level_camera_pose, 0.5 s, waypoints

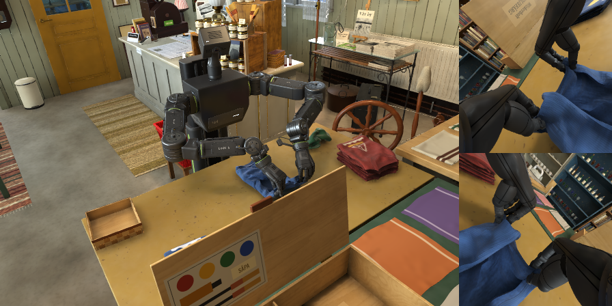R 128 820 1066, 2 100 -4, 81 -4 -58, 1, tips 10 28 104, 18 41 105, 2 42 107, -11 39 103, -23 70 92. L 227 820 1125, 2 100 -4, -13 4 99, 0, tips 13 -29 105, 18 -42 106, 3 -43 107, -11 -39 103, -23 -39 92. Base. Camera 888, -4 52 86, 100 8 0
R532705516502600496581496442001t500500500i500500500m500500500r500500500l500500500 L557705531502600496487504599000t500500500i500500500m500500500r500500500l500500500 B500500500

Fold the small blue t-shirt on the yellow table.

R532705517502600496581496442000t508540476i496476486m503484491r500499500 L557704532502600496487504599000t506458473i497525486m502516490l500499500
